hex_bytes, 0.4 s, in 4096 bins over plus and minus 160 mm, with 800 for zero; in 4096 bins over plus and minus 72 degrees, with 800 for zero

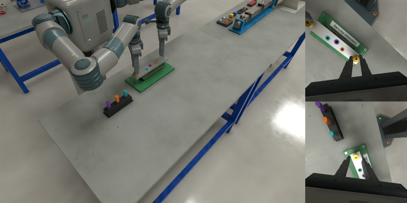R -97 719 874, 0 100 0, -28 0 96, 46. L 51 730 1035, 0 100 0, -5 0 100, 25. Base. Camera 843, 0 75 66, 100 0 0

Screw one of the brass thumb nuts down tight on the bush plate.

8117FC817800800800A447EE7FE80F800800800E1C800800800
